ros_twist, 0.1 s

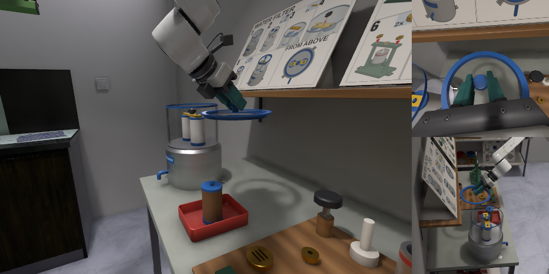R 881 -210 289, 76 6 -64, 8 -100 1, 29. Camera 522 -630 321, 52 83 -22, 84 -53 -3

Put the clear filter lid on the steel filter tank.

twist: {linear: {x: -0.057, y: 0.125, z: 0.141}, angular: {x: 0.03, y: -0.01, z: 0.03}}
gripper: {position: 0.000}
